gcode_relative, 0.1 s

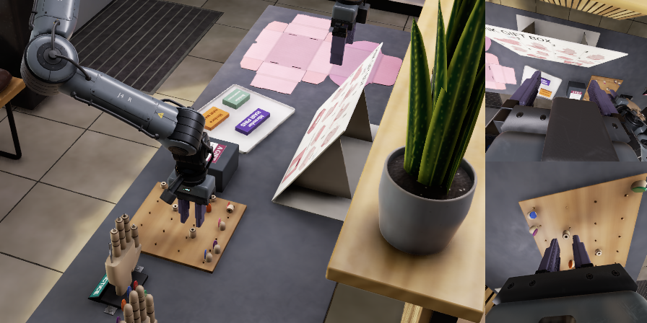R 350 -408 70, 0 0 -100, -100 -1 0, 27. L 575 -54 377, 0 0 -100, 0 -100 0, 94. Base. Camera 821 -1441 1163, -25 73 -63, 94 35 3

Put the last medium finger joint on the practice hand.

T1 G91 G1 X-0.2 Y-0.4 Z-7.0
